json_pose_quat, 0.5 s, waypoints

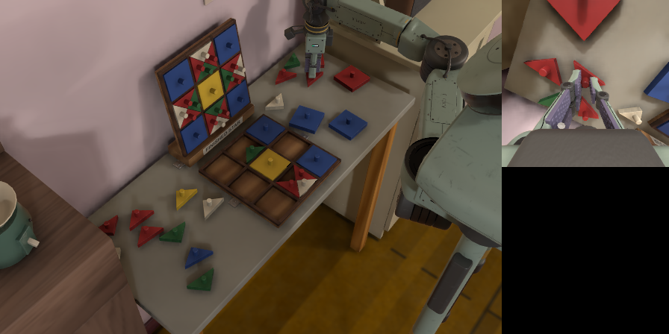R 739 -335 36, 0 0 -100, -58 81 0, 14. Base. Camera 56 736 1133, 41 -48 -77, -77 -64 -1
{"arm": {"position": [0.739, -0.335, 0.036], "rotation": [0.001, -0.304, 0.953, 0.000], "gripper": 0.014}, "base": [0.000, 0.000, 0.000]}

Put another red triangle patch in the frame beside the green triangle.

{"arm": {"position": [0.739, -0.335, 0.037], "gripper": 0.000}}
